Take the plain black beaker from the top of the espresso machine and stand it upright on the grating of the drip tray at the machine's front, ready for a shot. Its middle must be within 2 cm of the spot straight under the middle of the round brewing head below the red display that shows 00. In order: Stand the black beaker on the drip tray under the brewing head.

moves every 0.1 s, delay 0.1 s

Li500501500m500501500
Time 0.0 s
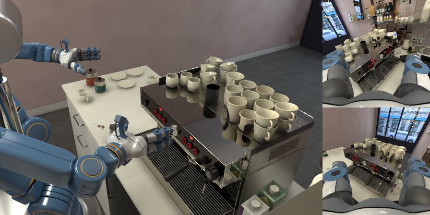C533 R487619407551508586586493450114t500428616i515570617m485570617e386594369 L427620519597510480479512403115t500572616i515429617m485429617e340592464

L504502500500499502500
L511505501499498505500
L519509503498497509500t500498501i500501501m500501501
L525513504498495512500t500499500i500501500m500501500
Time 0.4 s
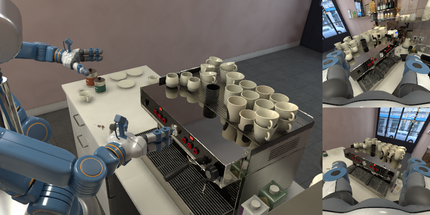C533 R487619407551508586586493450114t500428616i515570617m485570617e386594369 L432623520597517482481509402115t500572616i515430617m485430617e342591465

L530515504498494514500t500498501
L532516504498494515500t500495502i500505501m500505501
L533516505498493516500t500498500i500501500m500501500
L535517505497493516500t500495501i500503501m500503501
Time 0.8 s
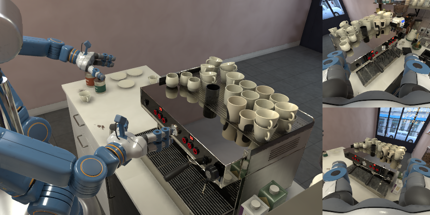C533 R487620407551508586586493450114t500428616i515570617m485570617e386594369 L446630522592539490488502401112t500568617i515434618m485434618e349588469

L539519504497492515500t500501498i500501499m500501499
L543520503498492513500t500498501i500502501m500502501
L546519502499491510500t500491503i500508502m500508502
L547518501499490507500t500499500i500500499m500500499
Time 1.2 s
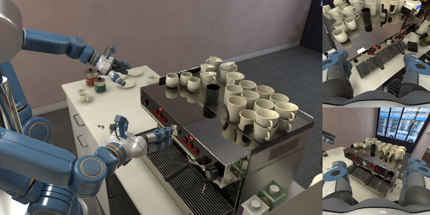C533 R487620407551508586586493450114t500428616i515570617m485570617e386594369 L465638523583556499501497400106t500565618i515436619m485436619e360586480

L545517499500491503500t500495501i500504501m500504501
L543515498501491500500t500504497i500497498m500497498
L536511498501492498500t500501498i500501499m500501499
L524506498501495497500i500498499m500498499
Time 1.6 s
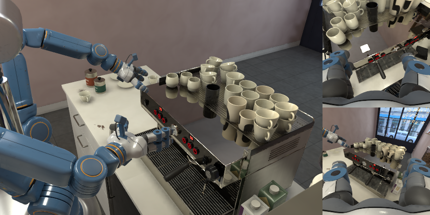C533 R487620407551508586586493450114t500428616i515570617m485570617e386594369 L483645523581558510514498401104t500564617i515438618m485438618e371587492

L514503498501497497500t500494501i500505501m500505501
L510502498501498497500t500500499i500499500m500499500
L510503499501498498500t500494501i500505501m500505501
L511504499501498498500t500502499i500498499m500498499
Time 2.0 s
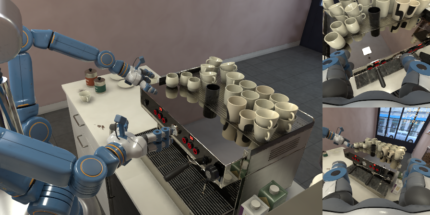C533 R487620407551508586586493450114t500428616i515570617m485570617e386594369 L489646522583554514518498402099t500561617i515439619m485439619e375589496

L512503499501498498500t500498500i500501500m500501500
L511504499500498498500t500503499i500498499m500498499
L510503498500498498500i500499499m500499499
L513504498501497497500t500501499i500498499m500498499
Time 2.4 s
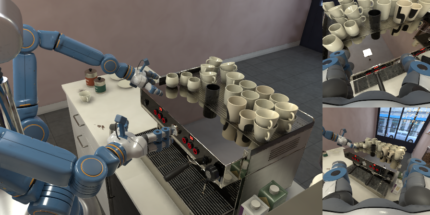C533 R487620407551508586586493450114t500428616i515570617m485570617e386594369 L494648522584552516520498402100t500562616i515439618m485439618e380589496

L519505499502496496500t500497500i500501500m500501500e526496486
L524506500502496495500t500499500i500501500m500501500e531498485
L526506500503496494500i500500499m500500499e532500487
L532509502503495492500t500499500i500500499m500500499e539504488
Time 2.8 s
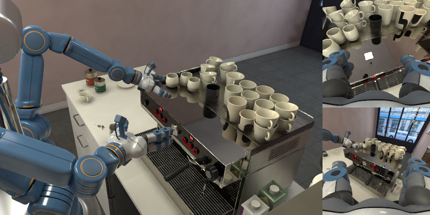C533 R487620407551508586586493450114t500428616i515570617m485570617e386594369 L504651522587545523526500403099t500561616i515439618m485439618e393588490

L540512504503495490500t500496501i500502501m500502501e550510488
L546514505504495488500t500499500i500503500m500503500e556517490
L548514507505496487500t500497501i500504501m500504501e556522493
L545514509504497488500t500492501i500507501m500507501e551526496
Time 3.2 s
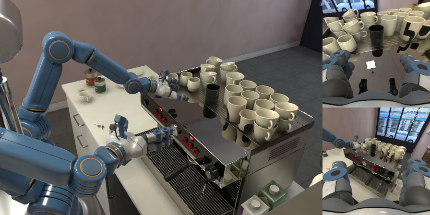C533 R487620407551508586586493450114t500428616i515570617m485570617e386594369 L524657524591528531532500405095t500559616i515441618m485441618e416595486

L539513510503498489500t500499500i500501500m500501500
L530510509503498491500t500497500i500503500m500503500
L521507507502499493500t500503499i500498499m500498499
L511504504501500496500i500499499m500499499
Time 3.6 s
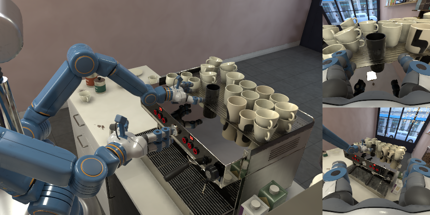C533 R487620407551508586586493450114t500428616i515570617m485570617e386594369 L538661528593514534535500406088t500555617i515445618m485445618e431605487

L504501501
hold
L499499500
hold
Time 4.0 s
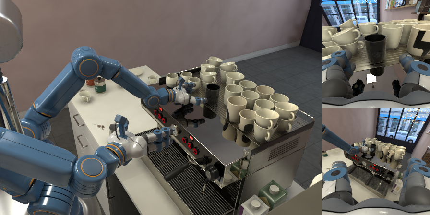C533 R487620407551508586586493450114t500428616i515570617m485570617e386594369 L539662528593513534534500406092t500557616i515443617m485443617e432606487

hold
L507501503i500501500m500501500
L515501506t500497501i500504501m500504501
L520502508t500499499i500503500m500503500
L523502508t500497500i500503500m500503500
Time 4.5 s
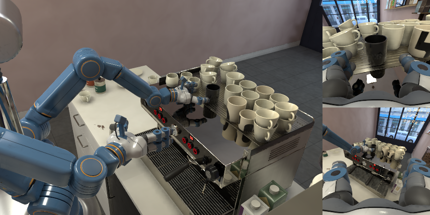C533 R487620407551508586586493450114t500428616i515570617m485570617e386594369 L544662530593513534534500406089t500557616i515445617m485445617e436610488

L523503508t500490500i500509500m500509500
L522502508t500497500i500504500m500504500
L518501507t500496500i500504500m500504500
L513501505t500500499i500501500m500501500
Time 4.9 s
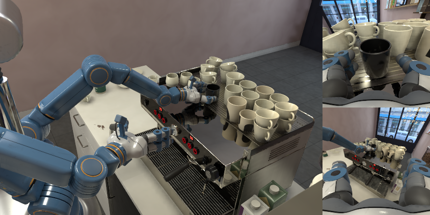C533 R487620407551508586586493450114t500428616i515570617m485570617e386594369 L554663534593513534535500406078t500551616i515451617m485451617e442618490

L506500502i500499500m500499500
L501500500i500499500m500499500
hold
hold
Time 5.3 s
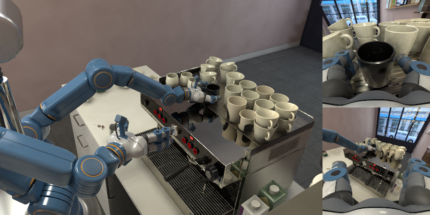C533 R487620407551508586586493450114t500428616i515570617m485570617e386594369 L556663535593513534535500406078t500551615i515450617m485450617e443620490

Lt500497500i500503500m500503500
Lt500491500i500508500m500508500
Lt500487500i500512500m500512500
Lt500488500i500512500m500512500
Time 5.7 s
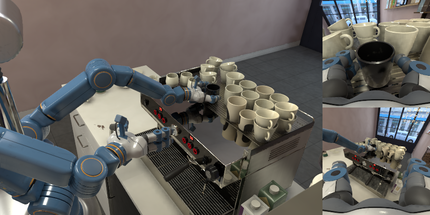C533 R487620407551508586586493450114t500428616i515570617m485570617e386594369 L556663535593513534535500406065t500544616i515456617m485456617e443620490

Lt500498500i500501500m500501500
Lt500495499i500504499m500504499
Lt500488497i500509498m500509498
Lt500483495i500513497m500513497
L498498499
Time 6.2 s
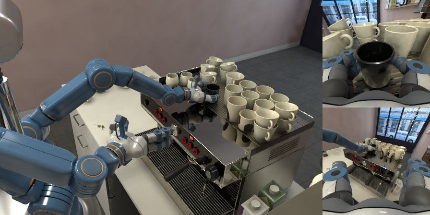C533 R487620407551508586586493450114t500428616i515570617m485570617e386594369 L556663535593513534535500406057t500540615i515460617m485460617e443620490

L494491497t500483495i500514497m500515497e496491494
L487483493500501499500
L476484483500504499500
L466489473500508500500
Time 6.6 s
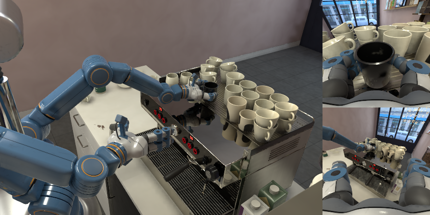C533 R487620407551508586586493450114t500428616i515570617m485570617e386593369 L551659531594512532532500405057t500539615i515460617m484460617e437612489

L461493468500510500500
L460496465500510500500e468474502
L461498464500511500500e469477501
L461498464500511500500e468480502
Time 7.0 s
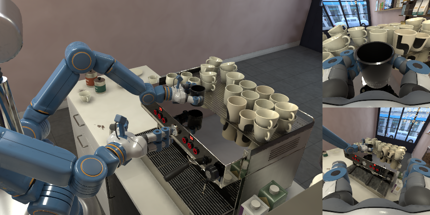C533 R487620407551508586586493450114t500428616i515570617m485570617e386594369 L533657516598512517517500401056t500539615i515460617m484460617e423600490

L460497464500511500500e468482503
L459497464500512500500e468484503
L459497465500512500500
L460498465500511500500
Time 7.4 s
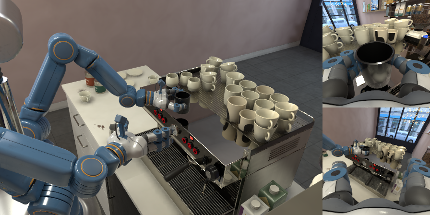C533 R487620407551508586586493450114t500428616i515570617m485570617e386594369 L515656500599512500500500400056t500539615i515460617m484460617e409593491

L462503465500511500500
L464512466500510500500
L472527474500508500500
L481542483500506500500
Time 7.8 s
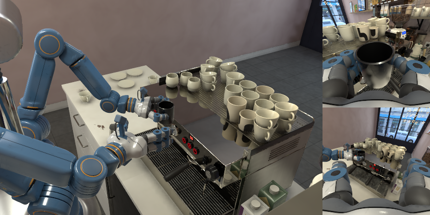C533 R487619407551508586586493450114t500428616i515570617m485570617e386594369 L500661486598512486486500401056t500539615i515460617m484460617e403591492

L492551492e545520503
L499553498e553528503
L501553499e552535506
L500553500e549541507
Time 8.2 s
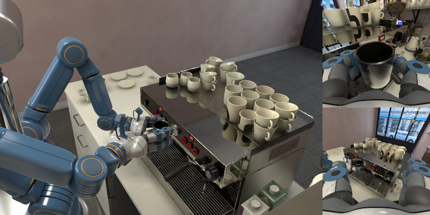C533 R487620407551508586586493450114t500428616i515570617m485570617e386594369 L498685484598512484483500401056t500539615i515460617m484460617e425603495

L499553500e545545507
L500553500e540548507
L501553500e535550507
L502552500e529551506
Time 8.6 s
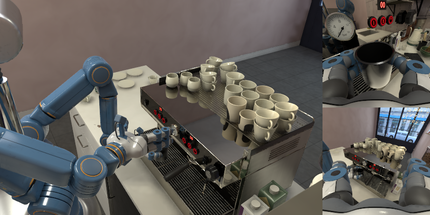C533 R487620407551508586586493450114t500428616i515570617m485570617e386594369 L498709484598512484484500401056t500539615i515460617m484460617e443625498

L505547499e523547503
L509540499
L509529499
L507519500
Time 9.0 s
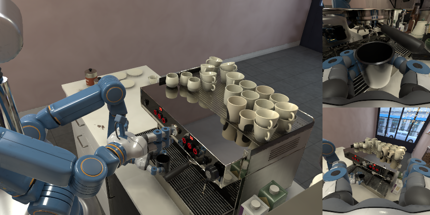C533 R487620407551508586586493450114t500428616i515570617m485570617e386594369 L502727484598511484484500401056t500539615i515460617m484460617e451644499

L504509500
hold
hold
L500499499
L502500499
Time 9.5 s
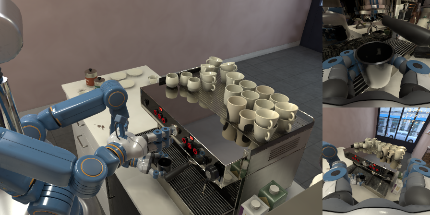C533 R487620407551508586586493450114t500428616i515570617m485570617e386594369 L503729484598512484484500401056t500539615i515460617m484460617e451646499

L510502498
L520504497
L528506496e506506490
L532507496i502514497m502515497
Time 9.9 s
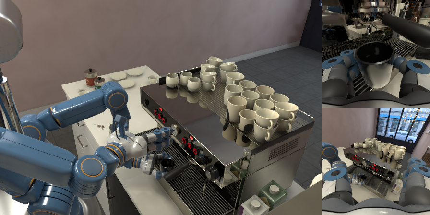C533 R487620407551508586586493450114t500428616i515570617m485570617e386594369 L509731483598512484484500401056t500539615i515460617m484460617e453648497

L532506495
L531504496
L528502496
L526500496
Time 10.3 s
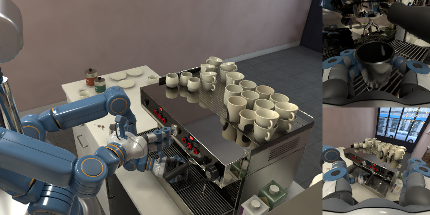C533 R487620407551508586586493450114t500428616i515570617m485570617e386594369 L524734481598512484483500401056t500539615i516461617m485460617e455652494

L526499496
L525499496e504504490
L522499497
L518500497
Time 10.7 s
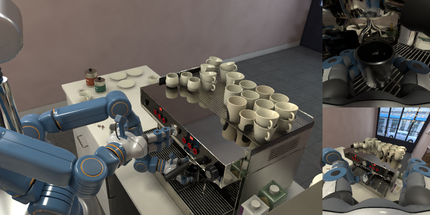C533 R487620407551508586586493450114t500428616i515570617m485570617e386594369 L535734480598512483483500401056t500539615i516461617m485460617e457655490

L510501498
L502501500
L499501500
L499501500
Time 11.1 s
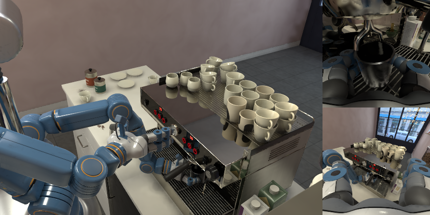C533 R487620407551508586586493450114t500428616i515570617m485570617e386594369 L539735479598512484484500401056t500539615i516461617m485460617e457656490

hold
hold
L500500500t500487497i500511498m500512498
Lt500496499i500504499m500504499
Lt500501500i500499500m500499500
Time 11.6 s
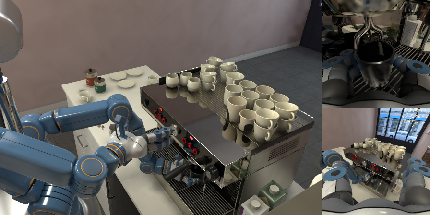C533 R487620407551508586586493450114t500428616i515570617m485570617e386594369 L539735479598512484484500401057t500540615i516461617m485460617e457657490

Lt500501500
Lt500501500i500498500m500498500
Lt500502500i500498500m500498500
Lt500506500i500494500m500494500
Lt500509500i500492500m500492500
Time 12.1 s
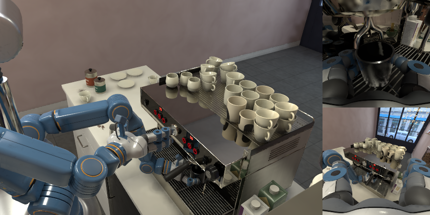C533 R487620407551508586586493450114t500428616i515570617m485570617e386594369 L539735479598512484484500401062t500542615i516458617m485457617e457657490

Lt500507500i500494500m500495500
hold
hold
hold
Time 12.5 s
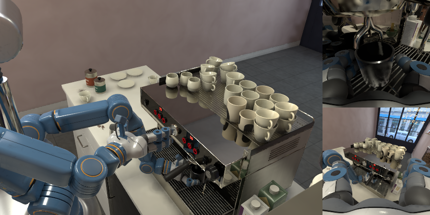C533 R487620407551508586586493450114t500428616i515570617m485570617e386594369 L539735479598512484484500401076t500550615i516452617m485452617e457657490

L498500500t500501500i499499500m499499500
L491499501
L482498503t500502500i500498500m500498500
L474498505i500498500m500497500
L468497506m500498500
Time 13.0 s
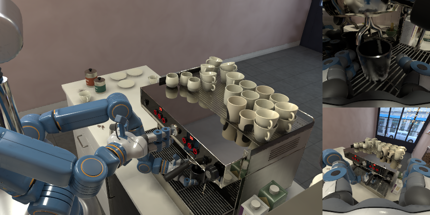C533 R487620407551508586586493450114t500428616i515570617m485570617e386594369 L533735480598512484484500401078t500551615i515451617m485451617e456654492

L464497507t500503500i500497500m500497500e495489508
L462496507i500498500m500498500e495490508
L460495506t500504500i500496500m500497500e494490510
L459495507t500502500i500498500m500498500e494491511
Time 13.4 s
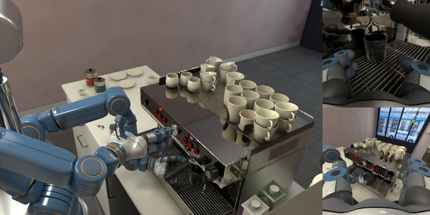C533 R487620407551508586586493450114t500428616i515570617m485570617e386594369 L517733483598512484484500401083t500553615i515448617m485448617e454649496

L462495507t500503500i500497500m500497500
L468495506
L476496505i500498500m500498500
L484497503
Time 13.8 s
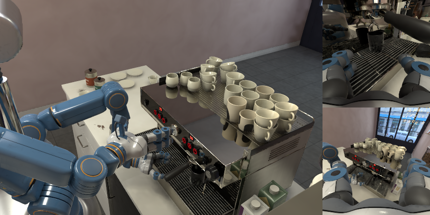C533 R487620407551508586586493450114t500428616i515570617m485570617e386594369 L501731486598512484484500401088t500556615i515446617m485446617e451647501

L492499501
L498500500
hold
hold
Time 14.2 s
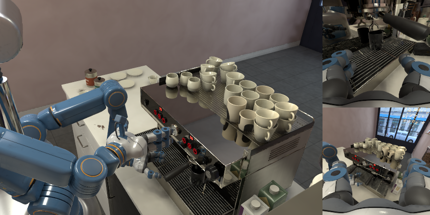C533 R487620407551508586586493450114t500428616i515570617m485570617e386594369 L498730486598512484484500401089t500557615i515445617m485445617e451647501

hold
hold
hold
hold
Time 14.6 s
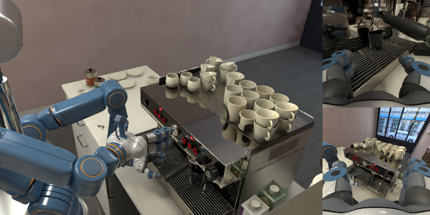C533 R487620407551508586586493450114t500428616i515570617m485570617e386594369 L498730486598512484484500401089t500557615i515445617m485445617e451647501

hold
hold
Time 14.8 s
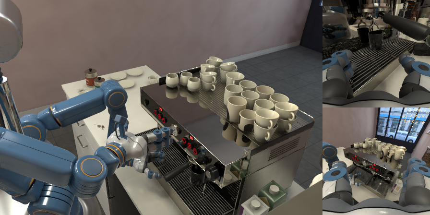C533 R487620407551508586586493450114t500428616i515570617m485570617e386594369 L498730486598512484484500401089t500557615i515445617m485445617e451647501

hold
hold
hold
hold
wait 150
done
